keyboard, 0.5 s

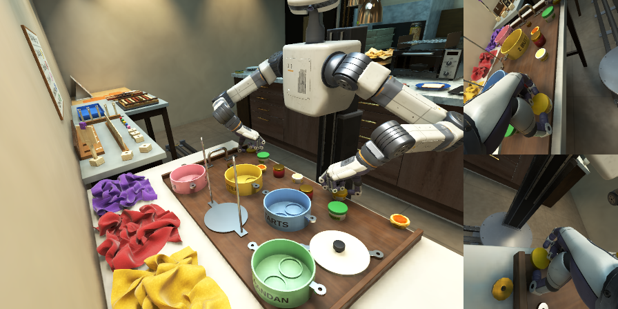R 40 479 998, 0 100 0, 100 0 5, 32, tips 15 14 108, 16 79 109, 6 44 74, -10 40 66, -22 39 59. L 279 462 615, 0 100 0, 89 0 -46, 24, tips 16 -20 107, 16 -74 107, 6 -44 68, -10 -41 60, -21 -41 54. Base. Camera 488, -4 43 90, 99 10 0

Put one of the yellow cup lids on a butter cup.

L> z5 thumb -1 6 2 index 0 -6 1 middle 0 0 2 ring 0 0 1 little 0 0 1
